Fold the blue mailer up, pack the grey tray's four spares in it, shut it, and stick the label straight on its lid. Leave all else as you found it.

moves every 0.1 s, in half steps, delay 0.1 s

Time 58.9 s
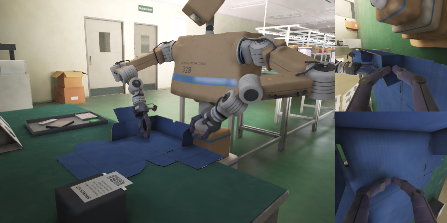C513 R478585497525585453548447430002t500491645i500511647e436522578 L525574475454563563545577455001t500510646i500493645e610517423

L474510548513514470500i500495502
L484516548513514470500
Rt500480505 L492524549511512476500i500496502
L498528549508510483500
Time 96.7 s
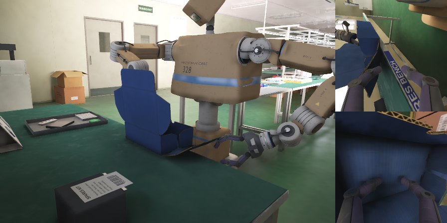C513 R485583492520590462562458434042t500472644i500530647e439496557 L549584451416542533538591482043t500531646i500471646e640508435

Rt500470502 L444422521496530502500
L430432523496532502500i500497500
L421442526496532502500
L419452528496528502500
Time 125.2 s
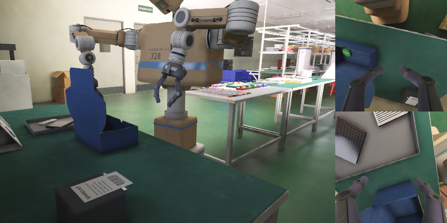C513 R400563538501599487597502525106t500438646i500561647e379473592 L497542470472596490581518444034t500525646i500475647e559471449

R372508540490542499500
R374510539490542499500
R380508537490540499500
R424504523494526501500
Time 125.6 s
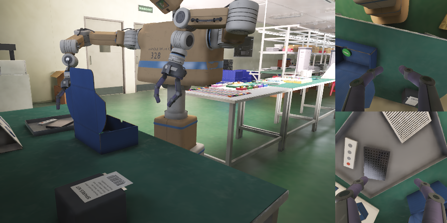C513 R373566546499598480600500495106t500438646i500561647e379476610 L497542470472596490581517444034t500525646i500475647e559471449

R471498510
hold
hold
hold
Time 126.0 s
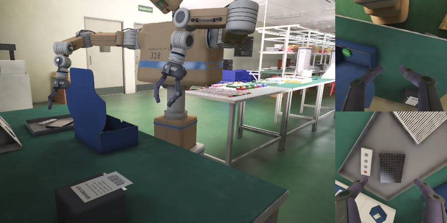C513 R363566550497597478599500483106t500438646i500561647e379477613 L497542470472596490581517444034t500525646i500475647e559471449

hold
R506496497
hold
R506496497
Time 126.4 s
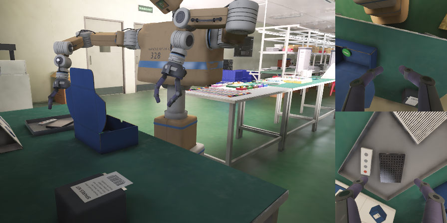C513 R363566549496597478599500484106t500438646i500561647e379477613 L497542470472596490581517444034t500525646i500475647e559471449

hold
hold
hold
R501520492t500505500i500496500
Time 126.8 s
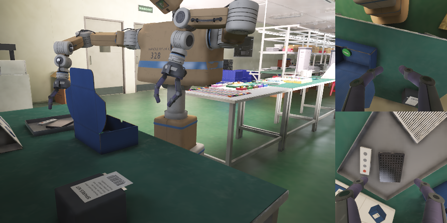C513 R363566549496597478599500484106t500438646i500561647e379477613 L497542470472596490581517444034t500525646i500475647e559471449

R500544484
R501556478i500496500
R502554480i500496501
R503542488i500498500
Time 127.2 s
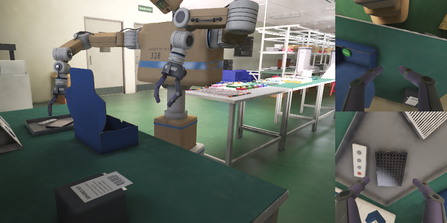C513 R363576545497598478599500484098t500443646i500558647e379479607 L497542470472596490581517444034t500525646i500475647e559471449

R503532496t500502501i500493501
R502528500t500499500i500501500
R502526502t500505500i500493500e501508488
R502516502t500499499i500503499e498504486
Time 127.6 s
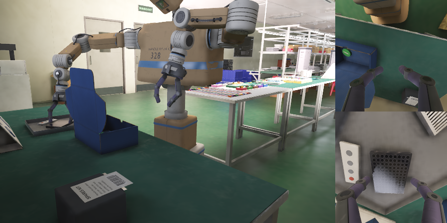C513 R363583544496598478599500484094t500443647i500554647e378483603 L497542470472596490581517444034t500525646i500475647e559471449

hold
hold
Rt500499500
hold
hold
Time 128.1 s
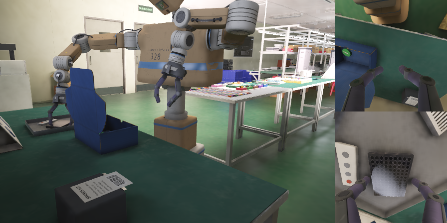C513 R363585544496597478599500484096t500443646i500556647e378483602 L497542470472596490581517444034t500525646i500475647e559471449

Rt500513500i500488500
R502498502
Rt500511500i500488500
R502500502t500496500i500497500
Rt500501500i500489500
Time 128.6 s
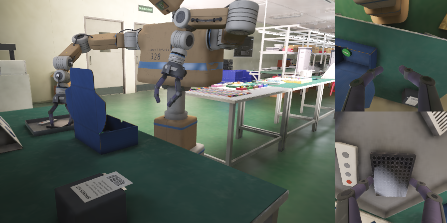C513 R363585544496597478599500484080t500452646i500549646e378484602 L497542470472596490581517444034t500525646i500475647e559471449

R504500500t500508500i500481499
R502496500t500512500i500481499
R502488502t500517499i500478498
R502460502
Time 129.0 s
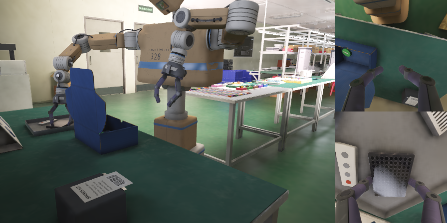C513 R363585544496598478599500484079t500450646i500546646e378484602 L497542470472596490581517444034t500525646i500475647e559471449

R504430500
R508414499
R516418498500498500500
R541430493500490500500
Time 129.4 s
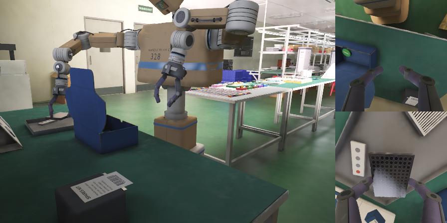C513 R364572544496597478599500484078t500451646i500546646e378479606 L497542470472596490581517444034t500525646i500475647e559471449

R571444485500480500500
R604460479500470500500e500480484
R628472476500464498500
R638482473502462498500
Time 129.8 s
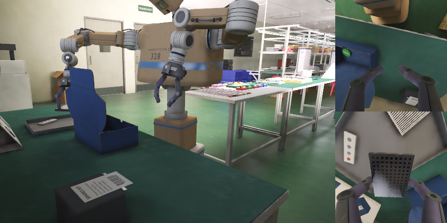C513 R379563541499597477600501499078t500451646i500546646e379475608 L497542470472596490581517444034t500525646i500475647e559471449

R640488471502462498500
R639492469500460498500
R639494465500460498500e509486394
R627496452500462498500
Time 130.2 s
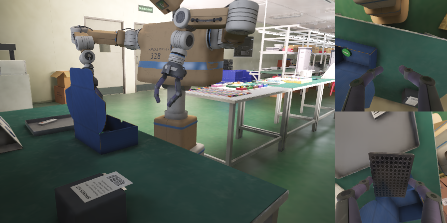C513 R408561535506597478596500527078t500451646i500546646e378473596 L497542470472596490581517444034t500525646i500475647e559471449

R607496435500466500500
R588498411500468500500
R568500393500472498500
R552500377500474498500e559500392
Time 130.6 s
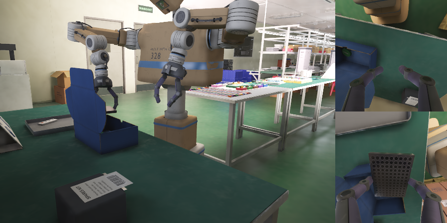C513 R428561520510598481587500549078t500451646i500546646e384471570 L497542470472596490581517444034t500525646i500475647e559471449

R541500370498476498500e567498401
R536498367498476500500
R533498375498478500500
R522496417498486500500
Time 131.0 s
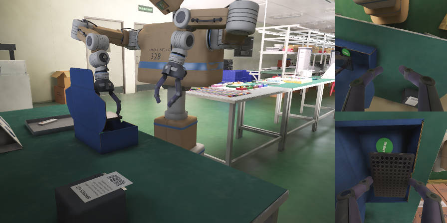C513 R437562493514598484577499563078t500451646i500546646e398471549 L497542470472596490581517444034t500525646i500475647e559471449

R508498469
hold
R497496504
R496500502
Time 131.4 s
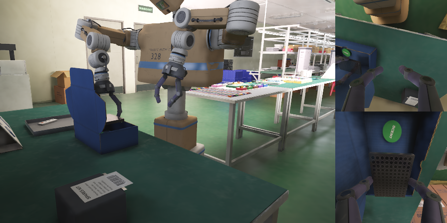C513 R439562486515598484575499566078t500451646i500546646e405472542 L497542470472595490581518444034t500525646i500475647e559471449

R498524500498500500500
R498552502
R498566502
R498568502
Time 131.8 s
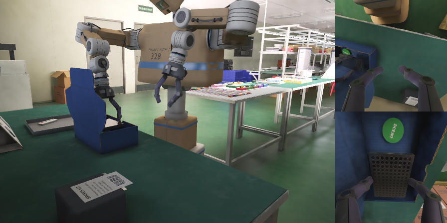C513 R439569486515597483575500567078t500451646i500546646e405476541 L497542470472596490581518444034t500525646i500475647e559471449

R498564502
R498560502
R500546502
R500528502
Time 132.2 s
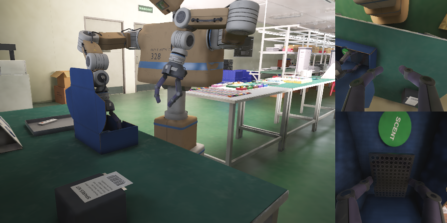C513 R438583485515597483575500567078t500451646i500546646e407485540 L497542470472596490581518444034t500525646i500475647e559471449

R500512502
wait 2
Rt500512500i500483499
R500496504t500504500i500494500
Rt500499500i500501500
R500488502t500497500i500503500
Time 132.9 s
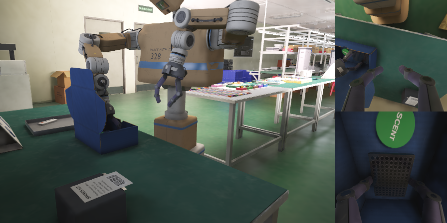C513 R438586485515597483575500567079t500451646i500546647e408488540 L497542470472596490581518444034t500525646i500475647e559471449

R500454502t500495500i500505500
R502416504t500487500i500514500
R503396506t500491500i500512500e487432506
R502398514t500495500i500508500e487428512
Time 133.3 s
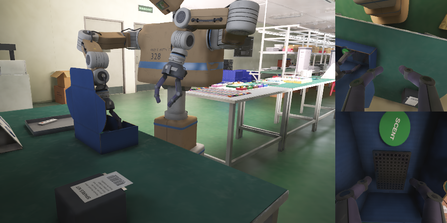C513 R438577485515597483575500566092t500444646i500553647e406483541 L497542470472596490581518444034t500525646i500475647e559471449

R490426550i500502500
R477460591t500501500
R466480623502502500500
R462490638
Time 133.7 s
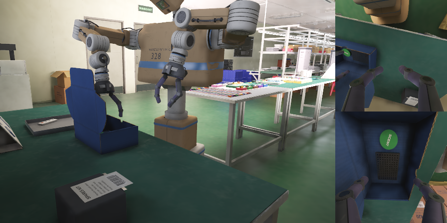C513 R437562494515597482575501566104t500439646i500560647e398472548 L497542470472595490581518444034t500525646i500475647e559471449

R458496640
R454498636
R443500630
R430504621502502500500e459506644
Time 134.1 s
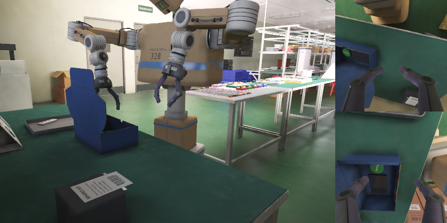C513 R428561522514597482576501566104t500440646i500560647e384471571 L497542470472596490581518444034t500525646i500475647e559471449

R415506615e474508654
R408508606502502500500
R402510603
R401510601502502500500
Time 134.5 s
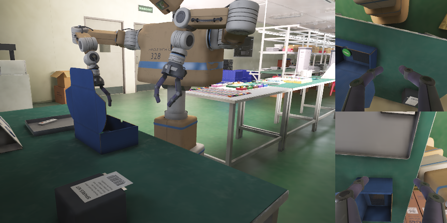C513 R411562546515597482576500565104t500440646i500560647e378473603 L497542470472596490581518444034t500525646i500475647e559471449

R401510599
R397510601502502502500
R397510601
R405508596500502502500
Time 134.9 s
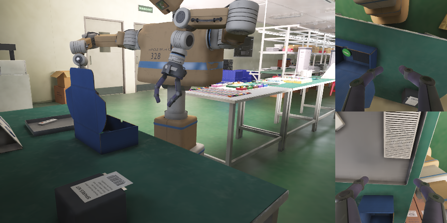C513 R390565566515597482577500564104t500440646i500560647e385479629 L497542470472596490581517444034t500525646i500475647e559471449

R441504562
R477498525
hold
hold
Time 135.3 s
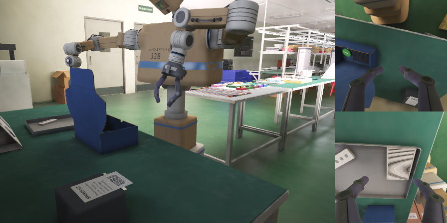C513 R377566579515597482578500563104t500440646i500560647e389482637 L497542470472596490581517444034t500525646i500475647e559471449

R502498500
hold
R502516502t500502500i500497500
R506548503t500507501i500490501
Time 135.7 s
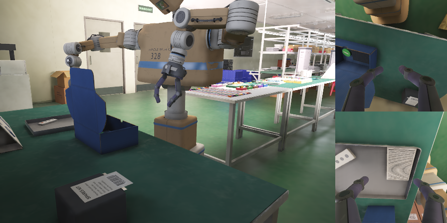C513 R377566579515597482578500563104t500440646i500560647e389482637 L497542470472596490581517444034t500525646i500475647e559471449

R509566505t500503500i500496500
R507562505t500499500i500501500
R504546503
R504534502
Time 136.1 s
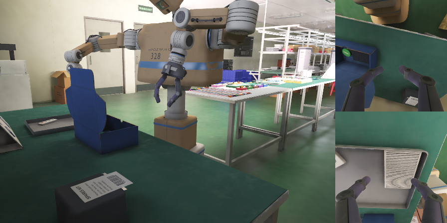C513 R377578580515597482577499563095t500443647i500555647e387482634 L497542470472596490581517444034t500525646i500475647e559471449

R500520498
R495506493
R490504487
R488502483
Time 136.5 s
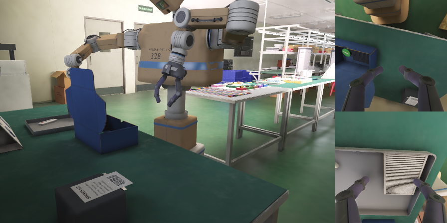C513 R377583579515597483577499563103t500441646i500561646e386482631 L497542470472596490581517444034t500525646i500475647e559471449

R490496483
R495484489i500491502
R506478501i500491502
R526480519i500496501
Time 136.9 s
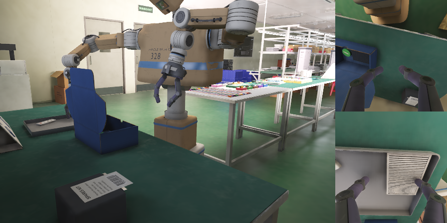C513 R375582576515597483577499563103t500441646i500561646e384482628 L497542470472596490581517444034t500525646i500475647e559471449

R531488522i500500499
R520492514i500502500
hold
Ri500501500
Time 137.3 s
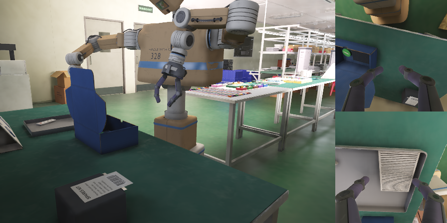C513 R379580579514597482578500563100t500441646i500557647e387482634 L497542470472596490581517444034t500525646i500475647e559471449

hold
hold
hold
R502496502
hold
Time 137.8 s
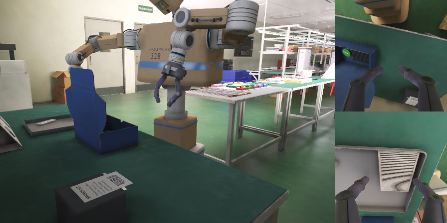C513 R379580580515597482578500563100t500441646i500558647e387482634 L497542470472596490581517444034t500525646i500475647e559471449

R502498502
hold
hold
R498498498502500498500t500494500i500506500
R494500497505500495500t500489500i500511500
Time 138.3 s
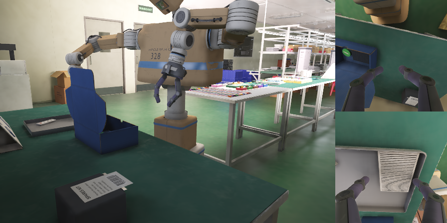C513 R379580580515597482578500563101t500441646i500558647e387482634 L497542470472596490581517444034t500525646i500475647e559471449

R491502495505500495500
R491502493505500493500
R491502495505500493500
R493502495505500493500
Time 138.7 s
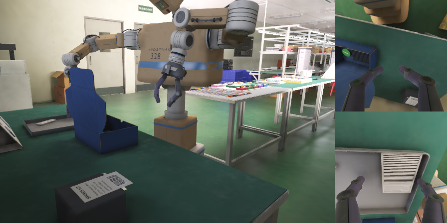C513 R376581578519597486577494563122t500430646i500569647e385482629 L497542470472596490581517444034t500525646i500475647e559471449

R493502495505500495500
R491504495505500495500
R496508497
R500514500
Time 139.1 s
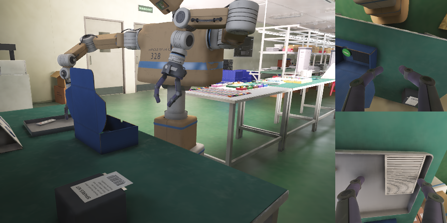C513 R374583578523597490577488563123t500430646i500569647e382482623 L497542470472596490581517444034t500525646i500475647e559471449

R502514502500500500500
R502512504
hold
R502510502t500501500
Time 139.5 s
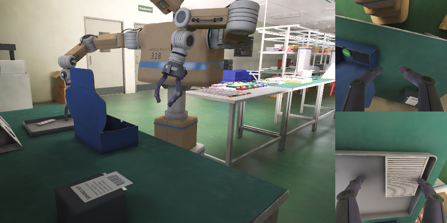C513 R375584577522597488577490563123t500429646i500569647e382483622 L497542470472595490581518444034t500525646i500475647e559471449

hold
hold
R500508502t500507500i500494500
R500508500505500493500t500513500i500488500
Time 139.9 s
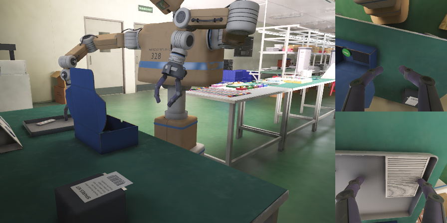C513 R374584577521597488577491563124t500430645i500570646e382483623 L497542470472596490581517444034t500525646i500475647e559471449

R498508500t500512501i500487500
R500506502t500510503i500488503
R502506502505500493500t500522503i500471502
R502508502507500493500t500535501i500454497
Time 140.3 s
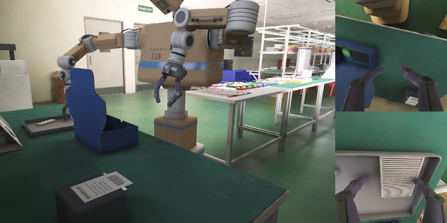C513 R373584576522597488577491563107t500435645i500559647e382483621 L497542470472596490581517444034t500525646i500475647e559471449

R502508502t500538500i500452494
R500512502t500526499i500468495
R500512502t500491499i500518498
R500510502505500495500t500487499i500520497
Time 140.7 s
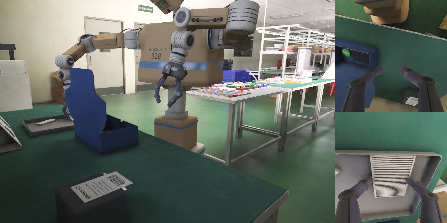C513 R372584575523597489577488563073t500453647i500543648e381483619 L497542470472596490581518444034t500525646i500475647e559471449

Rt500484498i500521496
R500506504t500483498
R500494504t500487499i500501500
R503484506502500498500i500495501
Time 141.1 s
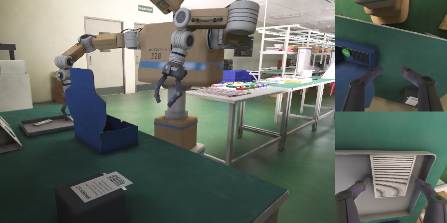C513 R372584575524597490577488562107t500440645i500563645e381483618 L497542470472596490581517444034t500525646i500475647e559471449

R511480509496500502500t500499501i500494502
R522482515491500509500t500506501
R526484519490500513500t500507501
R524486517490500515500t500506500
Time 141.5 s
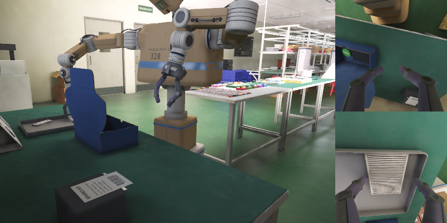C513 R374581577520597487577493563103t500438646i500558647e383482624 L497542470472596490581517444034t500525646i500475647e559471449

R515492510491500511500t500503500
hold
hold
hold
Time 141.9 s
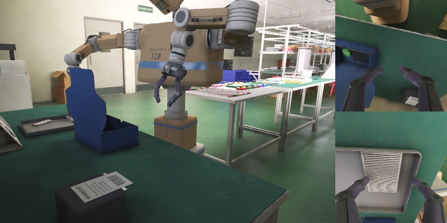C513 R376580579514597482578501563098t500442646i500557647e387482633 L497542470472596490581517444034t500525646i500475647e559471449

R489494489
R476494481500502500500
R475502479500504500500
R484510486
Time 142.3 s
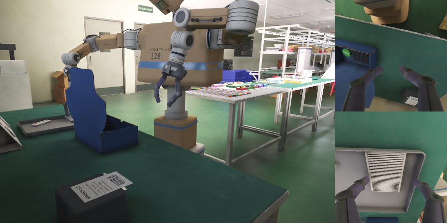C513 R373580576514597482578500562098t500442646i500558647e385482630 L497542470472596490581517444034t500525646i500475647e559471449

R493518493
R500522500
R502514502
hold
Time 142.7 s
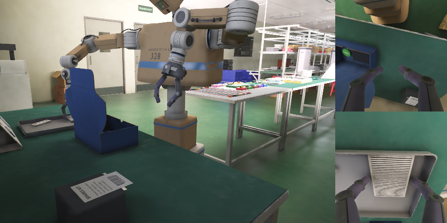C513 R371585575514597482579500562098t500442646i500558647e383483626 L497542470472596490581517444034t500525646i500475647e559471449

hold
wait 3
R502496498
hold
hold
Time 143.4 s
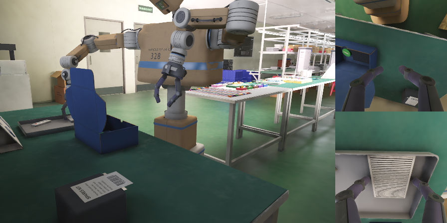C513 R371585575514597482579500562098t500442646i500558647e383483626 L497542470472596490581517444034t500525646i500475647e559471449

hold
R502498502t500511500i500489500
R502500502
Rt500509500i500489500
R504500500t500495500i500499500
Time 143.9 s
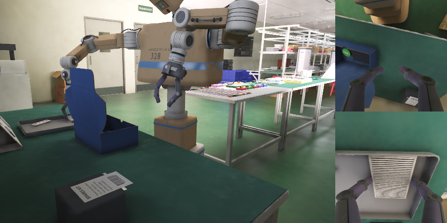C513 R371585575514597482579500562084t500450646i500551647e383483625 L497542470472596490581517444034t500525646i500475647e559471449

Rt500500501i500491500
Rt500507501i500484500
R502492500t500512500i500479499
R502480500
